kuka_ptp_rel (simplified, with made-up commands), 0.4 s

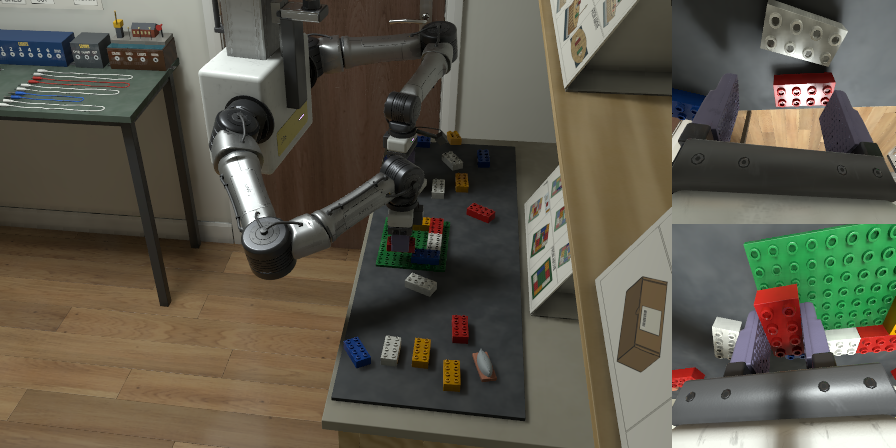R joints 69 57 -63 115 83 -102 43, 468 -295 69, 1 0 -100, -20 98 0, 30. L joints 97 22 -98 121 -88 82 -85, 383 23 65, 1 0 -100, -5 -100 0, 77. Torso joints 385. Base. Camera 829 -1657 1119, -29 76 -58, 94 33 -3

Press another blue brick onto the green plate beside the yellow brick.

R: PTP_REL {A1 -0.59, A2 0.34, A3 -0.24, A4 1.22, A5 -0.21, A6 0.60, A7 2.37}
R: GRIP(21.4)
L: PTP_REL {A1 0.33, A2 15.07, A3 -0.69, A4 15.01, A5 -1.83, A6 0.62, A7 -5.82}
